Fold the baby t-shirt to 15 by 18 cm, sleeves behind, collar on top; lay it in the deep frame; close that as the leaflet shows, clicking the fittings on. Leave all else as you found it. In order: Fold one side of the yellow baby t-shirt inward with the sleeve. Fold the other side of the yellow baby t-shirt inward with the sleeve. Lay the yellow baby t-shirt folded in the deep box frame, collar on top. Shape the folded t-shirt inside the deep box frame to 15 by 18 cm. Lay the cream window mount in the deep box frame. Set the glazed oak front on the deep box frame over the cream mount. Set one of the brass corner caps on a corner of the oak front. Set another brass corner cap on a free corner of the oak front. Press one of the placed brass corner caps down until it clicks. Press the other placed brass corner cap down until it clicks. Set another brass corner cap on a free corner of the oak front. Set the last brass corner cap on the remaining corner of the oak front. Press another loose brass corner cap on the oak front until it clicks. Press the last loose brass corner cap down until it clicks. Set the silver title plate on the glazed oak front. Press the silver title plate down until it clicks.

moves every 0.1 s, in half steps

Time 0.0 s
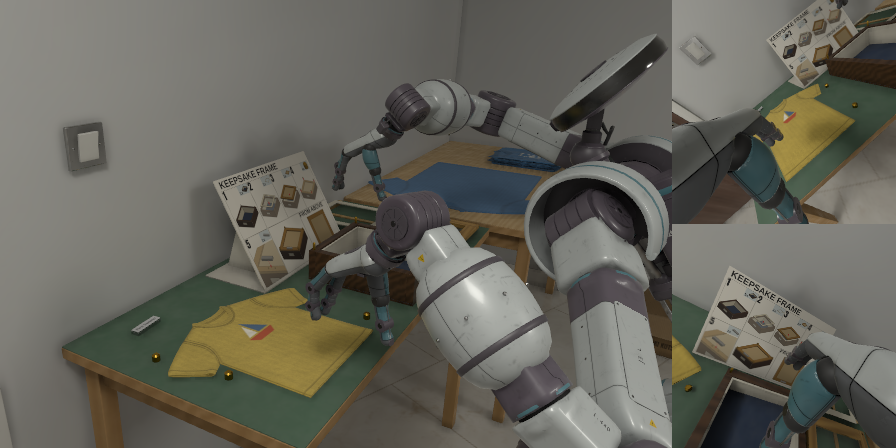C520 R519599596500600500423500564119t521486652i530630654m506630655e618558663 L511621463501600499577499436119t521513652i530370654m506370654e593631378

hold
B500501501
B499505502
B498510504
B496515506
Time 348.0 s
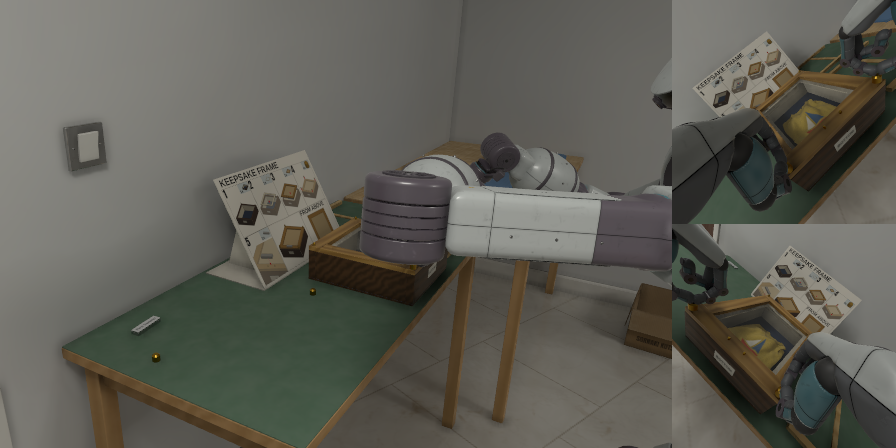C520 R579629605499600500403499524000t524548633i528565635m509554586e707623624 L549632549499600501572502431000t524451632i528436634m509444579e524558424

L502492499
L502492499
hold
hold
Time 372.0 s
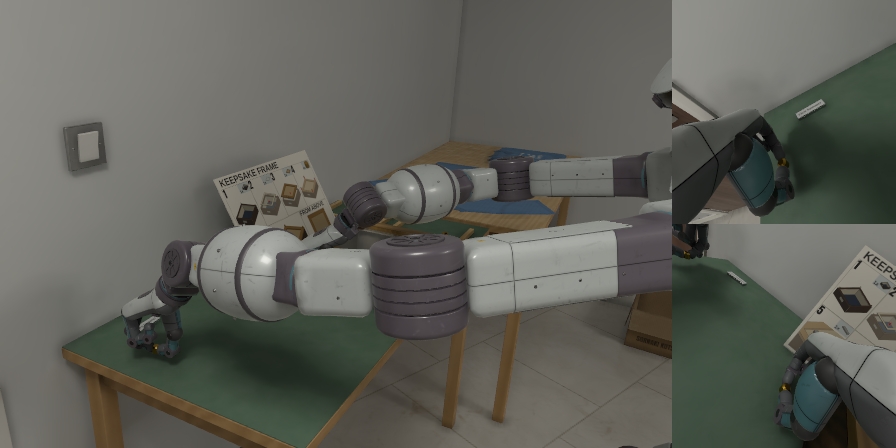C520 R491652562500600500405500532003t524540633i527572636m509556579e620592605 L416655483500600500594500467003t524459633i527428635m509445578e527573404

hold
R499498498 L500500500
hold
hold
hold
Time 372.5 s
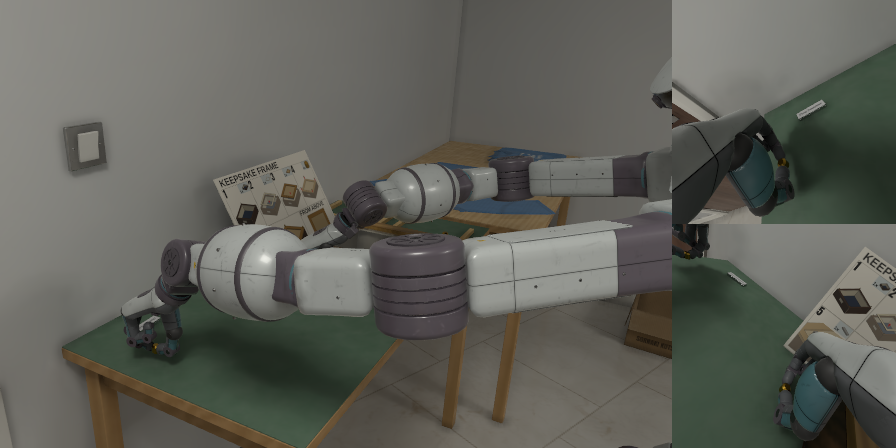C520 R491652562500600500405500532003t524540633i527572636m509556579e620592605 L416654483500600500594500467003t524459633i527428635m509445578e527573403

R500462500 L500480503
R500424500e496458508 L501462504
R498406501e494448509 L503448505501502502500
R503424500e495458506 L508452504
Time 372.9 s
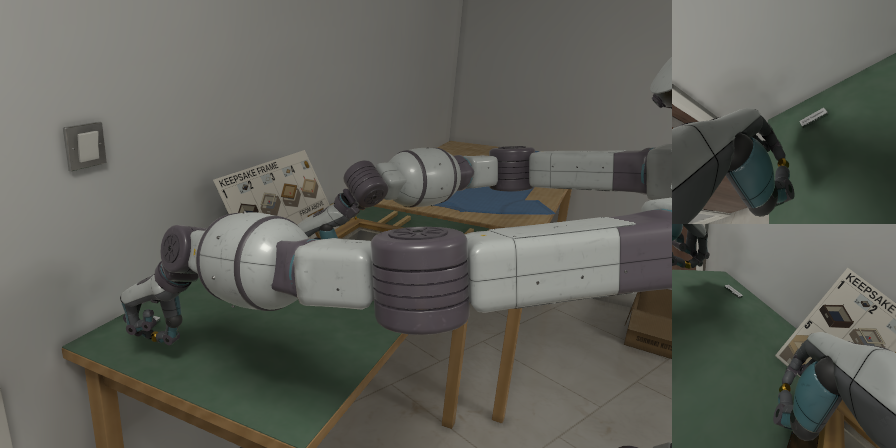C520 R491638562499600500405499532003t524540633i527572636m509556579e620586606 L416647484500600500594500466003t524459633i527428635m509445578e527570402

R501446502 L512452511500506500500
R500456503 L517450517499508498500
R500468507 L534450527499508498500e504470485
R504470509 L547446535500508500500e503468483
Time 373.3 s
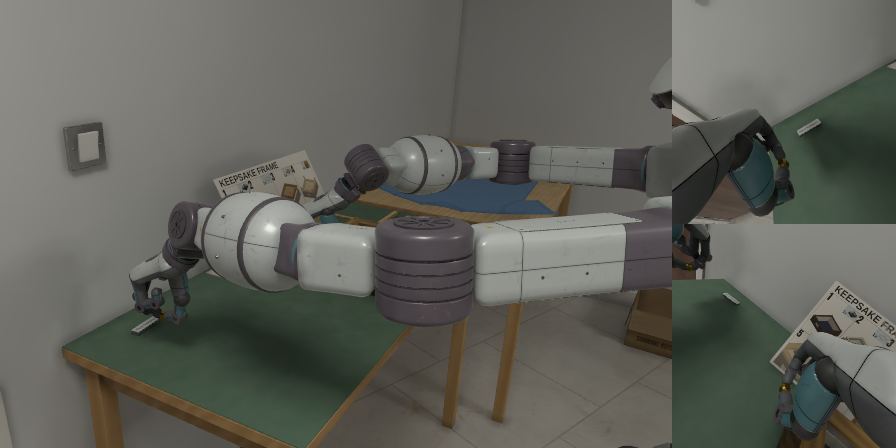C520 R491630563500600500405500532003t524540633i527572636m509556579e620581607 L421637488500600500592500462003t524459633i527428635m509445578e528566400

R506472513 L560446543500510500500e505470482
R507474517502498499500 L566448549500510500500e504474485
R507480520t502504499i501495497 L570456554500510500500e501476492
R508486521 L568464558499510498500
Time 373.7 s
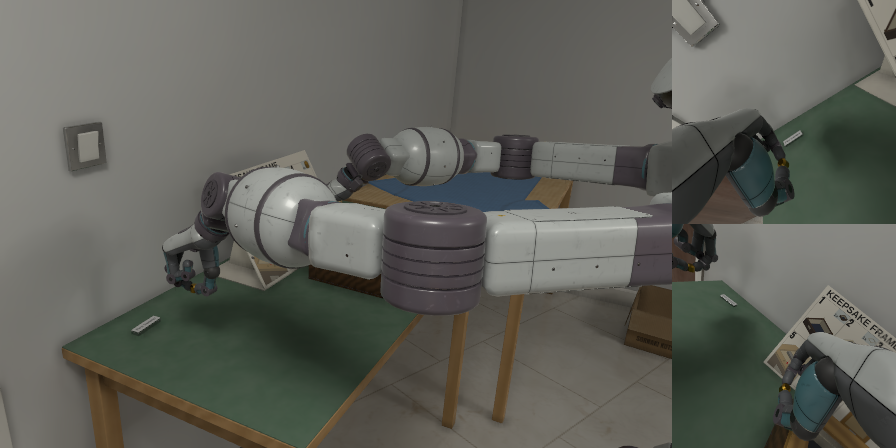C520 R492625566500600500405500531003t525540633i527571635m509556579e621578609 L434627498499600500590501455003t524459633i527428635m509445578e529560396

R508490521 L563474561500510497500
R509494523 L555484561500510497500
R510496527500498500500 L550494560499508498500e495494521
R512498531 L548496561500508500500e492490527
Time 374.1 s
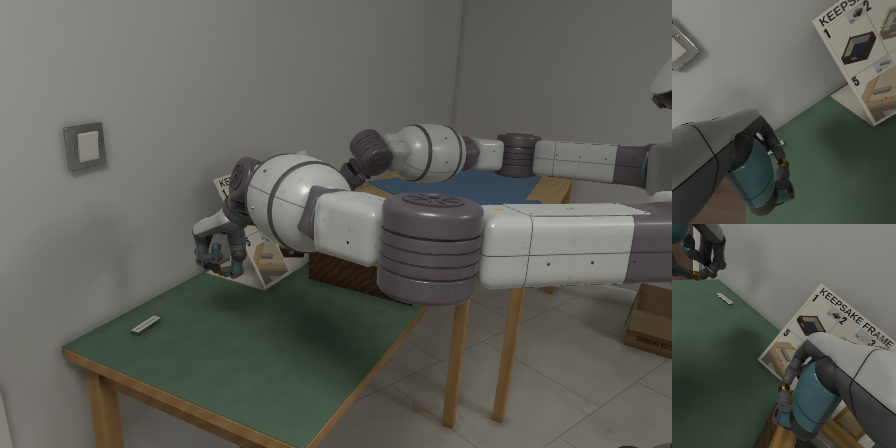C520 R494624570500600500405500531003t525540633i527571635m509556579e624578611 L444624509500600500587500451003t524459633i527428635m509445578e528559398

R515498538498498501500 L548498564500508500500e494494526
R517496542498498501500 L547494567502508499500e493492532
R522500548500498500500 L549498566500508497500
R521498551500498500500 L550496570500508500500
